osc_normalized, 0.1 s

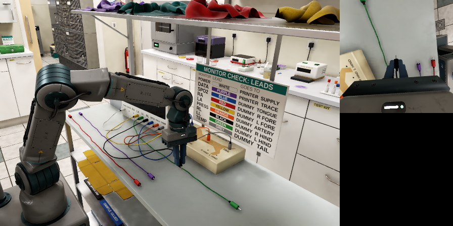R 460 -273 938, -2 -8 -100, -98 18 0, 12. Base. Camera -20 -827 1437, 56 72 -40, 79 -61 1

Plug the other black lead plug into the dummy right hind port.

[0.122, 0.013, 0.030, 0.107, -0.026, -0.039, 1.00, 0.000, 0.000, 0.000]
